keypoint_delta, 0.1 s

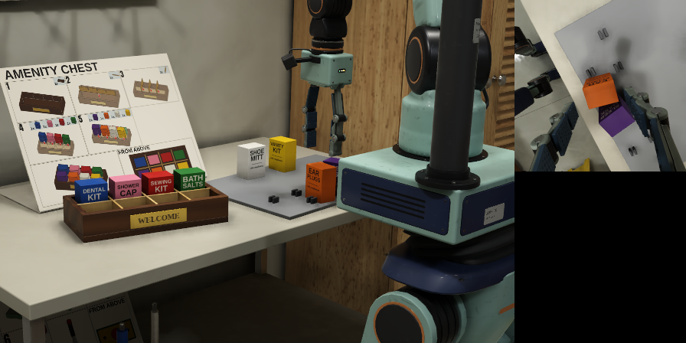R 142 398 1694, 0 100 1, -56 -1 83, 70. Base. Camera 1389, 1 26 96, 100 -2 0

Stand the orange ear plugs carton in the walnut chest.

R497518501502499499501501498
